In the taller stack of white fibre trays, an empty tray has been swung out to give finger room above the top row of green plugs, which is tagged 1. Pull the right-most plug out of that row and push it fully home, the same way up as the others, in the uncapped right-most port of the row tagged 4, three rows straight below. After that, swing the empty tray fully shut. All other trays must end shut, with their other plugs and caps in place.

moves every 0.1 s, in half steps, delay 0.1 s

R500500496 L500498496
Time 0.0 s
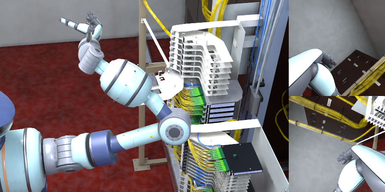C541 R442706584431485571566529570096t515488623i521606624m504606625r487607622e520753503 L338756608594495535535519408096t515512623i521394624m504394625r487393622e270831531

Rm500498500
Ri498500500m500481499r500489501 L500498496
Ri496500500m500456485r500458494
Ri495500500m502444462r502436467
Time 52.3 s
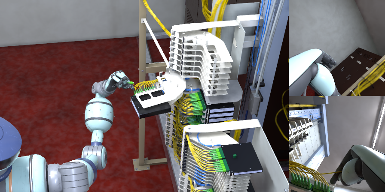C541 R487805617567492426493400505000t508554620i520534618m506546569r490542558e449861572 L338786608594495535535519408096t515512623i521394624m504394625r487393622e270860531

R504490496m500500497r500501498
R502492496m500500497r500501499
R502494494
Rt510516492
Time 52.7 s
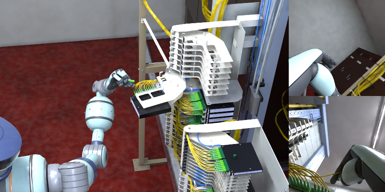C541 R488803617567492426493400505000t508554619i520534618m506547567r490543556e450860573 L338786608594495535535519408096t515512623i521394624m504394625r487393622e270860531

Rm500499498
hold
hold
hold
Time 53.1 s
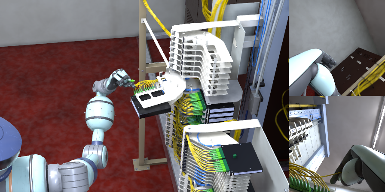C541 R488803617567492426493400505000t508554619i520534618m506547566r490543556e450860573 L338786608594495535535519408096t515512623i521394624m504394625r487393622e270860531

R500498496m500499498
hold
hold
R502498496
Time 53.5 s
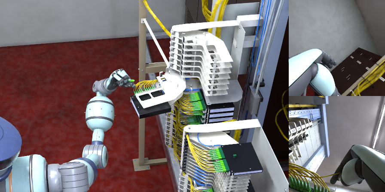C541 R488803617567492426493400505000t508554619i520534618m506547565r490543556e450860573 L338786608594495535535519408096t515512623i521394624m504394625r487393622e270860531

R504496496502500502500
R508492495504498504500
R512490495506496504500
R516486495508494507500
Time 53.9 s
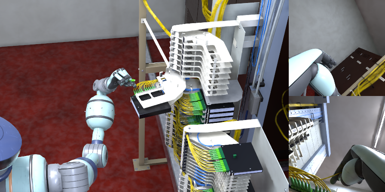C541 R489802617568495427495400502000t508554619i520534618m506547565r490543556e450859573 L338786608594495535535519408096t515512623i521394624m504394625r487393622e270860531

R518486495507494511500
R522486498507492511500
R524486498507492513500
R526486496507490513500
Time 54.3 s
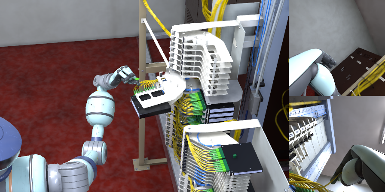C541 R494800618572505431503400497000t508554619i520534618m506547565r490543556e449856575 L338786608594495535535519408096t515512623i521394624m504394625r487393622e270860531

R526488498507488515500
R526492498505488514500
R526494498505488514500
R526494500505488514500
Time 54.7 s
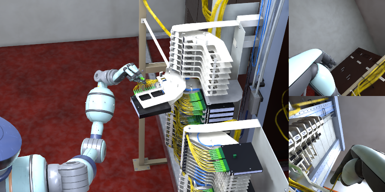C541 R500799618577516438514401493000t508554619i520534618m506547565r490543556e448855576 L338786608594495535535519408096t515512623i521394624m504394625r487393622e270860531

R526492498505488514500
R526494496503488514500e507484509
R526494496503488514500e512484507
R528496496503488512500m501499498e503486508
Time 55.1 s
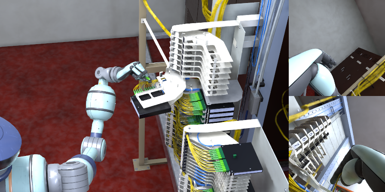C541 R506798619580526446526404492000t508554619i520534618m506546564r490543556e449854577 L338786608594495535535519408096t515512623i521394624m504394625r487393622e270860531

R528496494503488512500
R526496494501488514500
R529496492501486514500m500499499
R529498492501486514500
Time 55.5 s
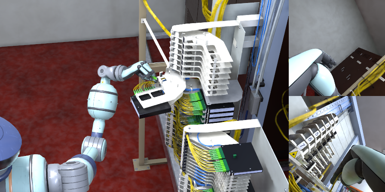C541 R513798619581535454536407494000t508554619i520533618m507546564r490543556e449854577 L338786608594495535535519408096t515512623i521394624m504394625r487393622e270860531

R529498492499486514500
R527498492499488512500t507489505i497517507m500498503r500499503
R523498490501490510500m500498506r500498506e508494503
R519498491501492510500m500498507r500498507e514494501
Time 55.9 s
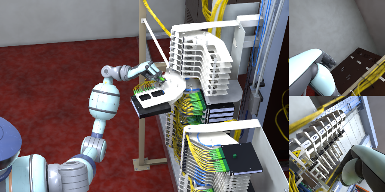C541 R518798618582543461546411497000t508550621i519539621m506544566r490542559e449854577 L338786608594495535535519408096t515512623i521394624m504394625r487393622e270860531

R517498493499492508500t510521490i503485491m500500503r500499502e514494501
R511498493500494506500t510521490m500500498r500501498e508494503
R507500492500498504500r500500497
R504500496500498502500i503485491m500500497r500501497
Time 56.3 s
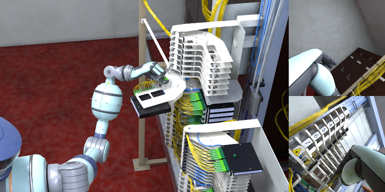C541 R521798617581547464550413499000t508554619i519536619m506544567r490541560e451854576 L338786608594495535535519408096t515512623i521394624m504394625r487393622e270860531

Rt509511495i502490494m500500497r500501497
Rt508503499i501497498m500500497
R500498496t508502501i501498499r500501498
Rt508503500m500501498
